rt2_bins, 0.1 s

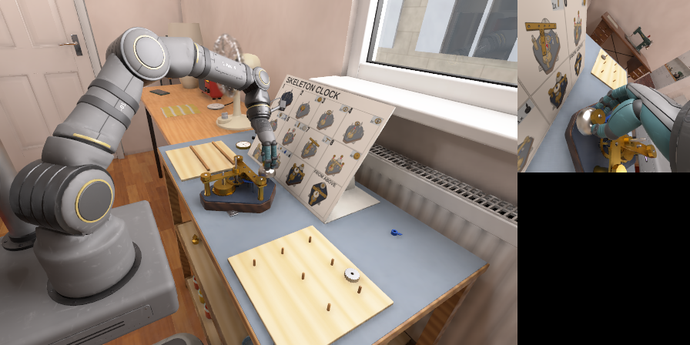R 482 121 90, 0 0 -100, -29 -96 0, 24, tips 9 20 104, 22 56 106, 5 57 105. Base. Camera 154 -435 428, 41 76 -50, 88 -47 1

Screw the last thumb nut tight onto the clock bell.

0 128 128 128 128 128 160 162 129 129 128 128 128 128 128 128 128 128 128 128
